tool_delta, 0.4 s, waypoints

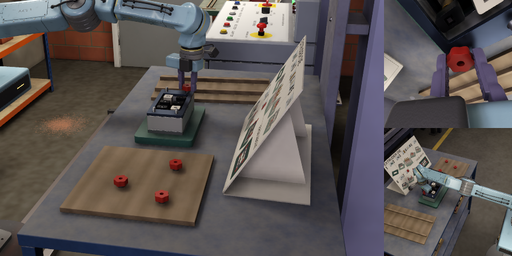R 1 514 1369, 0 100 0, -85 0 52, 29. Base. Camera 615, 0 43 90, 100 0 0

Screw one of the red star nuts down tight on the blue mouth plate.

R512505501499500601471 B500500500
